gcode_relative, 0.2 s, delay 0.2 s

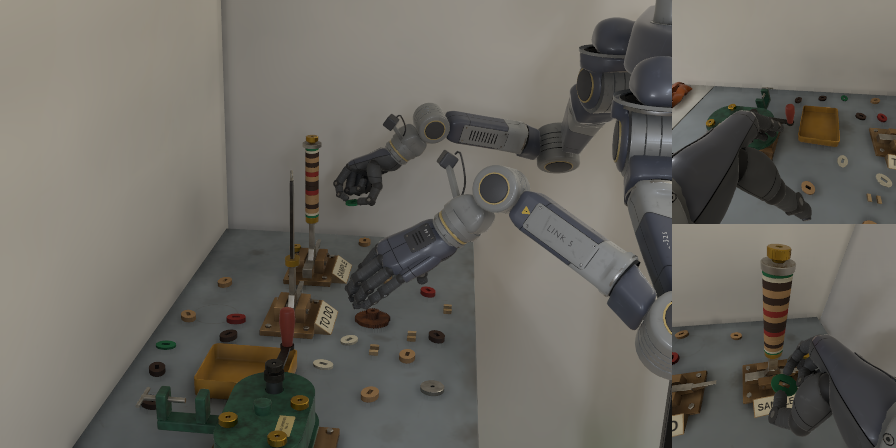R 569 -288 160, 25 43 -86, 87 -50 0, 13, tips 17 27 107, 18 65 109, 7 45 64, -10 43 56, -22 42 51. L 453 248 220, 25 -43 -87, -87 -50 0, 96, tips 15 12 123, 21 -106 124, 4 -106 125, -13 -107 122, -28 -104 102. Base. Camera 369 1529 782, 12 -93 -34, -99 -13 1

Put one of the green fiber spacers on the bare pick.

T1 G91 G1 X11.4 Y34.5 Z29.6 A0.1 B0.0 C4.8 S0.0
